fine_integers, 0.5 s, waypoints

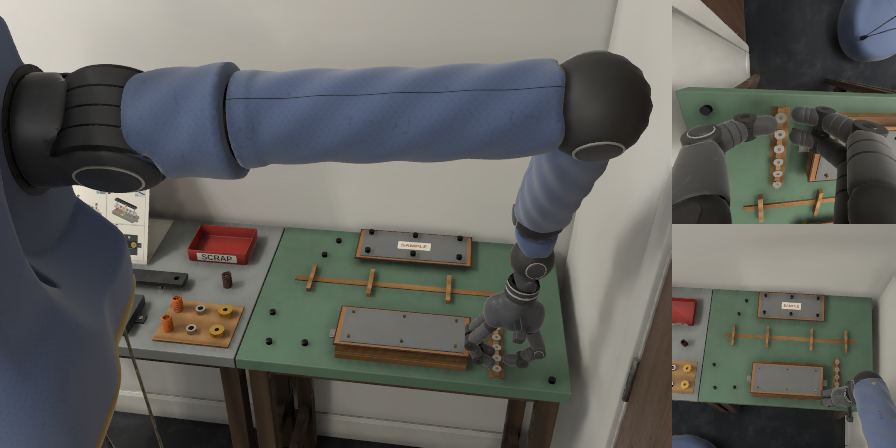R 314 -806 861, 2 12 -99, 13 98 12, 14, tips 0 -19 158, 15 18 160, -15 18 160. Base. Camera -705 -554 1909, 82 5 -57, 4 -100 -3
31425,-80603,86132,2050,31162,1940,1426,0,-1908,15831,1517,1770,15978,-1517,1767,16000,0,0,0

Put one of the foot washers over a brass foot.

31461,-80590,82943,2054,31157,1918,1382,0,-1940,15859,1517,1712,15979,-1517,1710,16001,-4,1,0
